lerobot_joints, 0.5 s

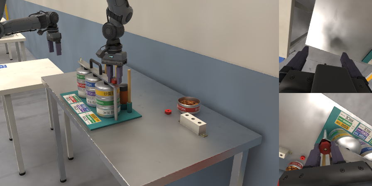R joints 44 97 -94 129 -45 -25 84, 185 -431 202, 0 0 -100, -47 88 0, 31. L joints -29 -5 10 128 4 -99 -15, 257 296 180, 0 0 -100, 0 -100 0, 94. Torso joints 681. Base. Camera -451 -1308 583, 61 69 -38, 75 -66 0
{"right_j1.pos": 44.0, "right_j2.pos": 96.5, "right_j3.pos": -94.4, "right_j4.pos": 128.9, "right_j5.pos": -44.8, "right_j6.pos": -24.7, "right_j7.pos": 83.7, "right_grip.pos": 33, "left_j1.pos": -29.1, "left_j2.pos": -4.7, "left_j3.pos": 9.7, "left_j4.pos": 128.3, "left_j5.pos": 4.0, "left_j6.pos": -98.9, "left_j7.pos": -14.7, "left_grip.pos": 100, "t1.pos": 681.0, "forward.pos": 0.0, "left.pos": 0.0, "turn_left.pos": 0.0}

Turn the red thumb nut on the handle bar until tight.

{"right_j1.pos": 48.6, "right_j2.pos": 96.3, "right_j3.pos": -98.5, "right_j4.pos": 128.9, "right_j5.pos": -46.0, "right_j6.pos": -25.0, "right_j7.pos": 143.1, "right_grip.pos": 1, "left_j1.pos": -29.1, "left_j2.pos": -4.7, "left_j3.pos": 9.7, "left_j4.pos": 128.2, "left_j5.pos": 4.0, "left_j6.pos": -98.7, "left_j7.pos": -14.7, "left_grip.pos": 100, "t1.pos": 682.0, "forward.pos": 0.1, "left.pos": 0.1, "turn_left.pos": 0.0}
